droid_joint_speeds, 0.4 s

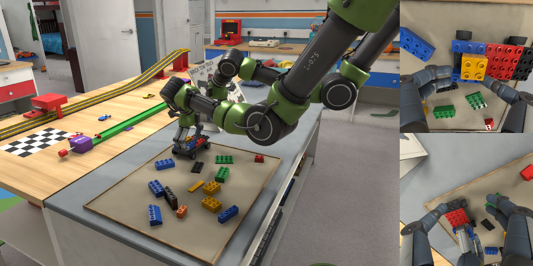R joints -27 21 89 -23 -77 -146, 602 1 118, 0 0 -100, -99 15 0, 72, tips 0 -45 145, 12 44 147, -12 44 147. L joints -2 23 74 39 -89 102, 623 131 52, 1 0 -100, 14 -99 0, 43, tips 0 30 129, 12 -30 131, -12 -31 131. Torso joints 616. Base. Camera -46 802 533, 62 -67 -41, -74 -67 -3

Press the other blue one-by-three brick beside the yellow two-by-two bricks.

[0.00, 0.00, 0.00, 0.00, 0.00, 0.00, 0.43, 0.000, 0.000, 0.000, 0.000, 0.000, 0.000, 0.000, 0.000, 0.000, 0.00, 0.00, -0.02, 0.00, 0.01, -0.01, 0.77, 0.000, 0.000, 0.000, 0.000, 0.000, 0.000, 0.000, 0.000, 0.000, 0.000, 0.000, 0.000, 0.000]
